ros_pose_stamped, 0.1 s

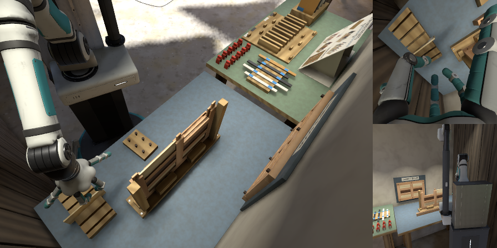R 542 -95 221, 0 0 -100, 93 38 0, 36, tips 0 -26 147, 113 -37 129, 15 21 147, -16 21 147, -113 -37 129. Base. Camera 845 70 934, -46 27 -85, 44 89 5
pose: {position: {x: 0.5424, y: -0.0948, z: 0.2207}, orientation: {x: -0.559, y: -0.829, z: -0.002, w: 0.001}}
gripper: {position: 0.0362}
thumb: {thumb_x: 0.0000, thumb_y: -0.0260, thumb_z: 0.1467}
index: {index_x: 0.1128, index_y: -0.0369, index_z: 0.1292}
middle: {middle_x: 0.0153, middle_y: 0.0209, middle_z: 0.1470}
ring: {ring_x: -0.0158, ring_y: 0.0211, ring_z: 0.1466}
little: {little_x: -0.1130, little_y: -0.0370, little_z: 0.1290}
base: {forward: 0.0000, left: 0.0000, turn_left: 0.000}

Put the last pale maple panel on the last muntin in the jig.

pose: {position: {x: 0.5430, y: -0.1265, z: 0.1780}, orientation: {x: -0.562, y: -0.827, z: -0.002, w: 0.001}}
gripper: {position: 0.0359}
thumb: {thumb_x: 0.0000, thumb_y: -0.0261, thumb_z: 0.1467}
index: {index_x: 0.1128, index_y: -0.0370, index_z: 0.1294}
middle: {middle_x: 0.0155, middle_y: 0.0209, middle_z: 0.1470}
ring: {ring_x: -0.0157, ring_y: 0.0213, ring_z: 0.1466}
little: {little_x: -0.1132, little_y: -0.0369, little_z: 0.1287}
